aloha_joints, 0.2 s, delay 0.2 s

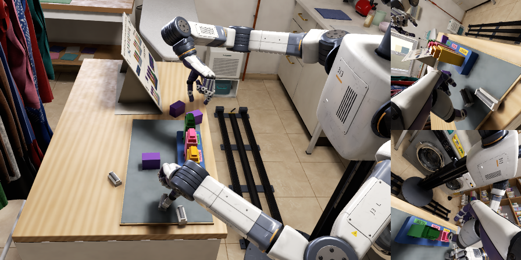R joints 72 40 -59 85 120 -105 -118, 502 -156 215, 12 40 -91, -95 30 0, 18, tips 15 24 124, 15 70 125, 7 43 74, -10 41 66, -22 39 60. L joints 54 36 -57 87 86 -61 -75, 603 106 63, 40 -8 -91, 21 98 0, 42, tips 15 -8 124, 15 -85 125, 6 -43 75, -10 -40 66, -21 -39 60. Torso joints 739. Base. Camera 637 719 796, -12 -77 -62, -99 8 9
[0.938, 0.636, -0.999, 1.513, 1.504, -1.063, -1.314, 0.43, 0.015, -0.008, 0.124, 0.015, -0.085, 0.125, 0.006, -0.043, 0.075, -0.010, -0.040, 0.066, -0.021, -0.039, 0.060, 1.265, 0.702, -1.037, 1.485, 2.097, -1.841, -2.068, 0.19, 0.015, 0.024, 0.124, 0.015, 0.070, 0.125, 0.007, 0.043, 0.074, -0.010, 0.041, 0.066, -0.022, 0.039, 0.060, 0.739, 0.000, 0.000, 0.000]

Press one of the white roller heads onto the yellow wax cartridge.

[0.906, 0.605, -1.006, 1.445, 1.494, -1.028, -1.366, 0.36, 0.015, -0.013, 0.125, 0.015, -0.080, 0.125, 0.006, -0.044, 0.075, -0.010, -0.040, 0.065, -0.020, -0.039, 0.060, 1.265, 0.702, -1.037, 1.487, 2.098, -1.841, -2.067, 0.19, 0.015, 0.024, 0.124, 0.015, 0.070, 0.125, 0.006, 0.044, 0.074, -0.010, 0.041, 0.066, -0.021, 0.039, 0.060, 0.739, 0.000, 0.000, 0.000]
